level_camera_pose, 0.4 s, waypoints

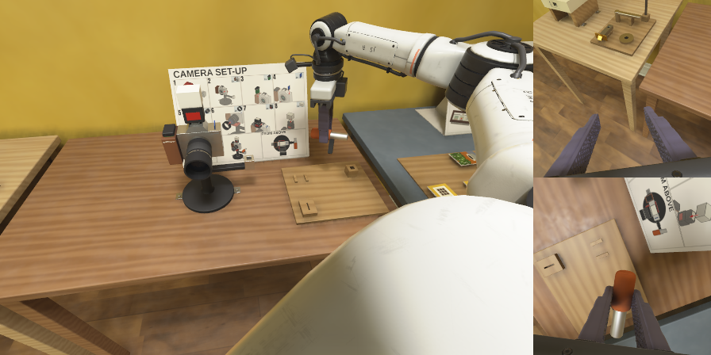R 164 404 597, 14 99 2, 38 -7 92, 29. L -572 363 34, -47 74 48, 72 0 70, 69. Base. Head -44 44. Camera 556, 0 69 72, 100 0 0
R541601399514599502538493592029 L357591258453574548572500570069 B500500500 E500500

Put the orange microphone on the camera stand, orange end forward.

R524596395502600500498500600023
